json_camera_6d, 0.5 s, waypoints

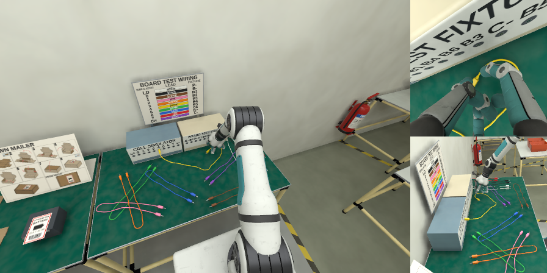R 49 55 1141, -25 34 90, 44 87 -21, 39, tips 0 28 100, 18 -6 146, 16 22 109, -16 22 108, -17 -6 146. Base. Camera 1731, 0 -73 -68
{"arm": {"position": [0.049, 0.055, 1.141], "rotation": [0.863, -0.344, 0.371, 0.438, 0.874, -0.209], "gripper": 0.039, "thumb": [0.000, 0.028, 0.100], "index": [0.018, -0.006, 0.146], "middle": [0.016, 0.022, 0.109], "ring": [-0.016, 0.022, 0.108], "little": [-0.017, -0.006, 0.146]}, "base": [0.000, 0.000, 0.000]}

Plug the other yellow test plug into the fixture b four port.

{"arm": {"position": [0.048, 0.066, 1.152], "rotation": [0.861, -0.345, 0.373, 0.439, 0.875, -0.203], "gripper": 0.039, "thumb": [0.000, 0.029, 0.100], "index": [0.017, -0.006, 0.146], "middle": [0.016, 0.022, 0.109], "ring": [-0.016, 0.022, 0.108], "little": [-0.017, -0.005, 0.146]}, "base": [0.000, 0.000, 0.000]}
